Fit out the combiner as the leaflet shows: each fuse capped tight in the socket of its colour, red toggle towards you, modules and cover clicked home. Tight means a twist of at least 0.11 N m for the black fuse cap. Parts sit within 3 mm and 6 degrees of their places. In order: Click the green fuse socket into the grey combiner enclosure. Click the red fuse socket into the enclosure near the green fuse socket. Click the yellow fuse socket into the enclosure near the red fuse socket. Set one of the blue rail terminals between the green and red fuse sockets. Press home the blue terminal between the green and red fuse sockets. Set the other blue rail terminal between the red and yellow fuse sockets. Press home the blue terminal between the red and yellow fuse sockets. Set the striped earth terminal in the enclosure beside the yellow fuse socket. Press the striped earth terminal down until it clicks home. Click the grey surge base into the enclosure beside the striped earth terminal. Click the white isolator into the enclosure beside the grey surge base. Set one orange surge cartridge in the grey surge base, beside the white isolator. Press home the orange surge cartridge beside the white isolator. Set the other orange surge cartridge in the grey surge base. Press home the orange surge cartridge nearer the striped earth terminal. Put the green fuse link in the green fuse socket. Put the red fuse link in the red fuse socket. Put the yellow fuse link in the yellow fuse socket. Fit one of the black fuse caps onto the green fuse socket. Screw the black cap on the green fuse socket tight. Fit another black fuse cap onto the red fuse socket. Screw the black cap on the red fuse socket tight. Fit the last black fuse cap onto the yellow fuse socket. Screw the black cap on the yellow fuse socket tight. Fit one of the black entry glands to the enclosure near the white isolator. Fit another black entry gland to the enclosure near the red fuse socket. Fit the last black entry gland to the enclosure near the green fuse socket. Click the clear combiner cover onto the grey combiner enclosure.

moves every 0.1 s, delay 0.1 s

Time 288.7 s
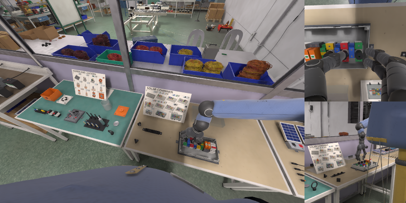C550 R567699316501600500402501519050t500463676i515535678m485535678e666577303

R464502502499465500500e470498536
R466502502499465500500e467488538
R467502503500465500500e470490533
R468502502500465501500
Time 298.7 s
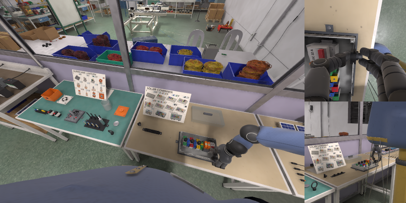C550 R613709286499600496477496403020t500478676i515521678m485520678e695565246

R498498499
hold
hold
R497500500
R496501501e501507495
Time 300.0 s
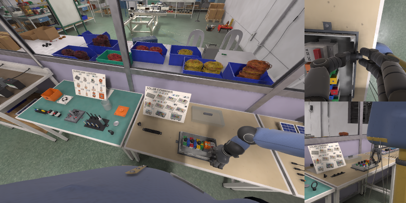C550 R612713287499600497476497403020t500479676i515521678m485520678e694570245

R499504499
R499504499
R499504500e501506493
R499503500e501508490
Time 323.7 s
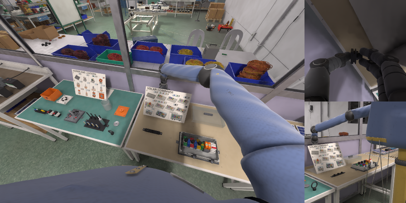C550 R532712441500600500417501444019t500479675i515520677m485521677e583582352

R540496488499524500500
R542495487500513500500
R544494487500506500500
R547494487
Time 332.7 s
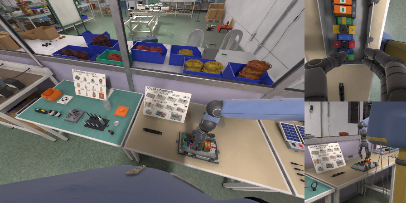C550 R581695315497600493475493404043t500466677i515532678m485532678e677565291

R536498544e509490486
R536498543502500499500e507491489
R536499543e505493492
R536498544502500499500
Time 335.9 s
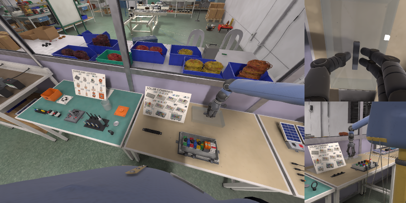C550 R636710384500600501478501403019t500479677i515522678m485520678e672565297

Rt500505500i500495500m500494500
Rt500505500i500495500m500499500
Rt500502499i500498499m500496499
R499499500t500514494i500489496m500487495
Rt500525487i500480491m500477490
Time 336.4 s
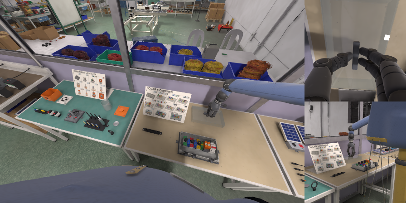C550 R636709384500600501478501403013t500483677i515518679m485518679e672565298

Rt500531482i500474488m500473487
hold
Rt500531483m500473488
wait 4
R499497499
hold
hold
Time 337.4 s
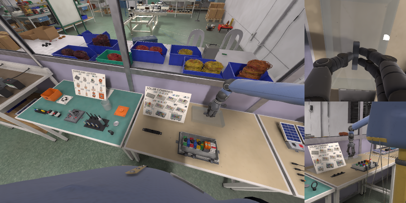C550 R636710384500600501478501403009t500484676i515516678m485516678e672565297

hold
R498491499
R498482499
R499468499
R498455499
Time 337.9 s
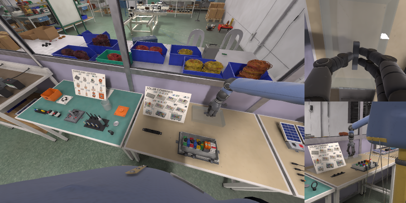C550 R636705383500600501478501403009t500485676i515516678m485516678e674562295

R497444497e507472493
R495442491
R487449478499500500500
R480461464
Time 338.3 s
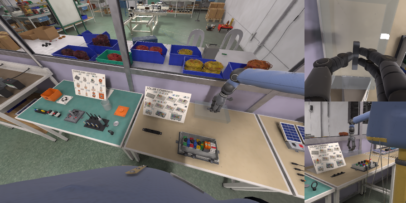C550 R635682381500600502478502403009t500485676i515516678m485516678e678550289

R475477453
R473490448499500500500e510497479
R471497446498500500500e510500480
R470498447498500500500e508503483
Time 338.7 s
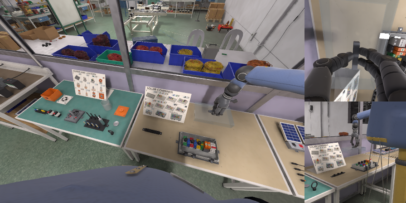C550 R625674360501600501478501403009t500485676i515516678m485516678e684547278

R469499446e506504485
R468499446499500500500e505503487
R467500447
R466498451499500500500
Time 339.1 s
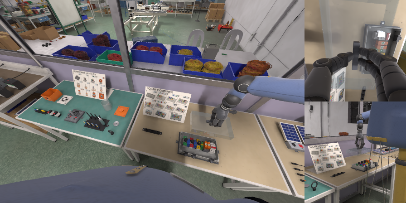C550 R612675337502600501478501403009t500485676i515516678m485516678e687549272

R467501455498500500500
R469503461e497507506
R473514467
R479523474499500500500
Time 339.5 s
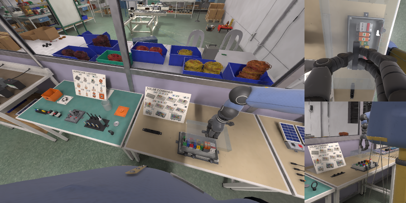C550 R598676319502600500478500403009t500485676i515516678m485516678e685552276

R487522485
R495516494
R498507498
hold
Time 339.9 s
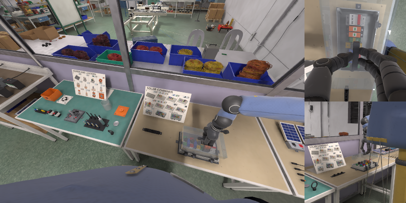C550 R594685313502600499478499403009t500485676i515516678m485516678e684558278

hold
hold
hold
hold
R499498500e502496497
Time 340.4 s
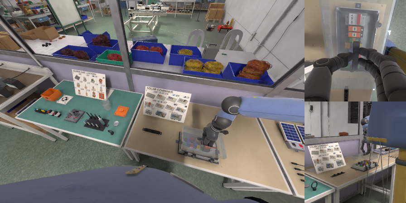C550 R594685313502600499478499403009t500485676i515516678m485516678e684558278

hold
hold
hold
hold
R499503499
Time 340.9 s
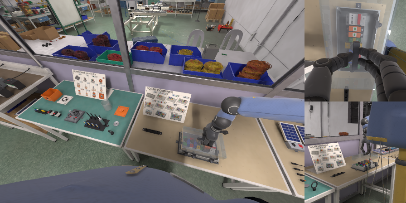C550 R594686313502600499478499403009t500485676i515516678m485516678e684558279

R500509498499500501500
R500514498
R500516499
R499516499
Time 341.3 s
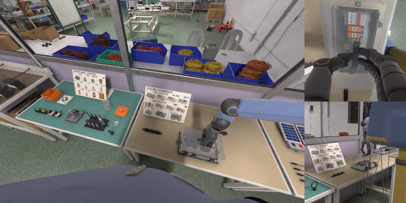C550 R594692313501600498478498403009t500485676i515516678m485516678e684562278

R499514499
R499511499
R499508499
R499507499
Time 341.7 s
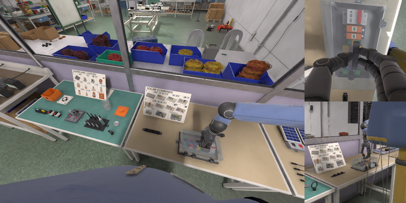C550 R594698313501600498478498403009t500484676i515516678m485516678e683566279

R499506499
R499507499
hold
hold
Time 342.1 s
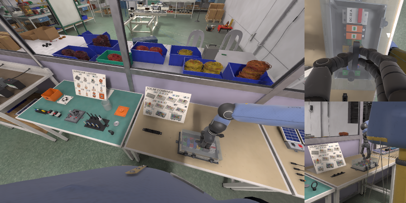C550 R595699314500600498478498402009t500485676i515517678m485516678e684566279

R499508499500501499500
hold
R499509499
R499509499
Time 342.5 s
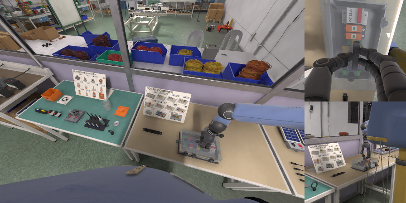C550 R595699314500600498477498403009t500485675i515517678m485516678e684566279

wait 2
R499505499500500499500t500516493i500487495m500486495
R499500499500500500500t500499500i500499500m500499500e500498499
R499499499t500498500i500501500m500501500
Rt500497500i500502500m500502500
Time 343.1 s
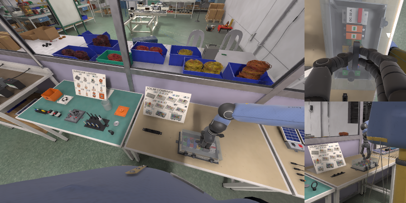C550 R595699313500600498478498403012t500484676i515518678m485517678e684565278

Rt500497500i500503500m500503500
Rt500492501i500508500m500508500
Rt500489501i500508500m500510500
Rt500488501i500506500m500510500
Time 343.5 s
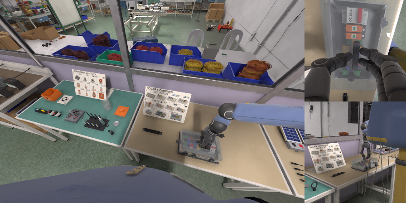C550 R595699313500600498477498403021t500480675i515523678m485522678e684565278

Rt500489501i500502500m500504500
R499498500t500491501m500499500
R499494500m500498500
R498487500t500498501
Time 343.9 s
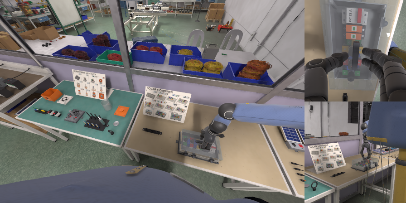C550 R595698313500600498477498403037t500468676i515527678m485528678e684565278

R498476499t500504500
R498465497t500498500i500507500m500507500
R497456493t500490500i500514500m500514500e505476490
R496451490e506472489
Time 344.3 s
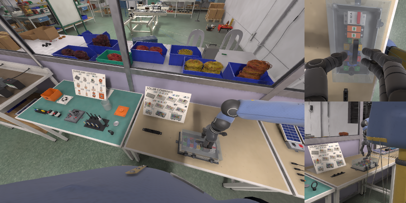C550 R594686312500600498477498403040t500467677i515530678m485530678e686557275

R495455487t500493500e505476488
R495464486e505481488
R496476489
R497485493
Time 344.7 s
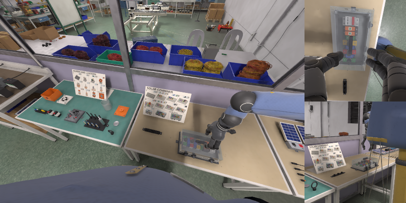C550 R593669307500600499477499403060t500458677i515541678m485541678e687548272

R498492496
hold
hold
hold
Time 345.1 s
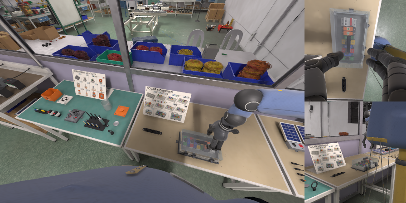C550 R593666306500600498477498403060t500458677i515541678m485541678e687547272

hold
hold
hold
R498499499
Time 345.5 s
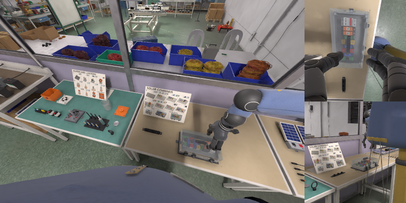C550 R593666306500600498477498403060t500458677i515541678m485541678e687547272

hold
hold
hold
hold
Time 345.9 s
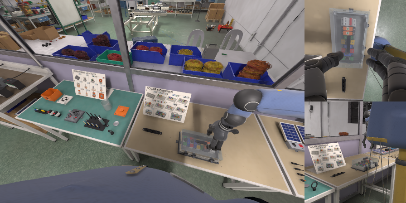C550 R593666306500600498477498403060t500458677i515541678m485541678e687547272

done
